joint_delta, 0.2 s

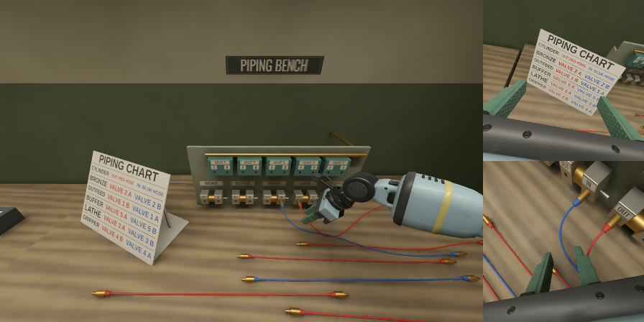R joints 109 53 -101 95 98 -50 -19, 569 -232 953, 28 42 -86, 84 -55 0, 34. L joints 82 129 -45 123 121 -41 -5, 360 516 1252, 83 -9 -55, -11 -99 0, 110. Torso joints 461. Base. Camera 170 0 1404, 87 0 -49, 0 -100 0

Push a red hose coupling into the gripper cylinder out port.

R493506511494554477375500 L503501503499503497499500 T498
